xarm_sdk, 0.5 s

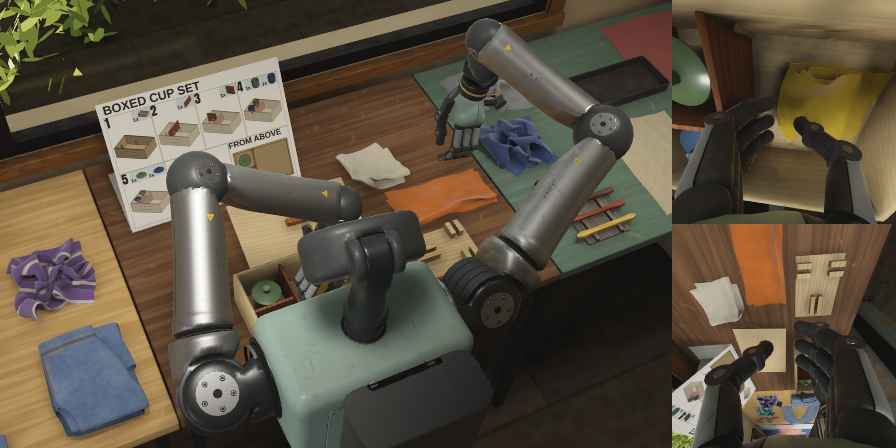R 486 -428 258, 0 22 -98, -100 -1 -1, 24, tips 0 -22 145, 23 20 146, 0 20 146, -23 20 147. L 361 -87 64, 0 10 -100, 1 -100 -10, 22, tips 0 20 145, 23 -19 147, 0 -19 147, -23 -19 147. Base. Camera -522 378 1554, 55 -30 -78, -42 -91 5
right.set_servo_cartesian([486.2, -427.6, 257.9, -179.6, 12.7, -89.5])
right.set_gripper_position(162)
right.move_thumb(0.0, -21.7, 144.8)
right.move_index(23.0, 20.0, 146.3)
right.move_middle(0.0, 20.1, 146.2)
right.move_ring(-23.0, 20.3, 146.6)
left.set_servo_cartesian([361.3, -87.4, 63.7, -174.5, -0.2, 0.6])
left.set_gripper_position(146)
left.move_thumb(0.0, 20.4, 145.0)
left.move_index(23.0, -19.2, 147.0)
left.move_middle(0.0, -18.9, 146.9)
left.move_ring(-23.0, -18.6, 147.1)
base.move(0.0, 0.0, 0.0)

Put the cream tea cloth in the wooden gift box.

right.set_servo_cartesian([486.1, -427.8, 257.9, -179.6, 12.7, -89.5])
right.set_gripper_position(165)
right.move_thumb(0.0, -22.4, 144.5)
right.move_index(23.0, 20.1, 146.2)
right.move_middle(0.0, 20.8, 146.1)
right.move_ring(-23.0, 20.4, 146.6)
left.set_servo_cartesian([361.1, -90.3, 107.4, -176.9, 0.0, 0.6])
left.set_gripper_position(145)
left.move_thumb(0.0, 20.7, 145.0)
left.move_index(23.0, -19.3, 146.9)
left.move_middle(0.0, -19.1, 147.0)
left.move_ring(-23.0, -18.7, 147.0)
base.move(0.0, 0.2, 0.0)
